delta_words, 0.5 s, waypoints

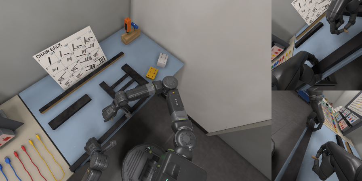R -115 905 208, -2 100 0, -82 -1 -58, 0, tips 18 37 106, 19 55 107, 6 45 62, -10 43 56, -22 42 50. L -189 915 39, 0 100 0, 71 0 -70, 26, tips 15 -25 124, 23 -67 125, 6 -67 125, -10 -43 56, -22 -42 51. Base. Camera 930, 6 90 43, 100 -7 0

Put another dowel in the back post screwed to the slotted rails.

R up 2 near 5 ccw 10t500503499i500497498m500500500r500500500l501499501 L right 0 close 15t503472490i499514495m499514494r500500500l501501500 B500500500
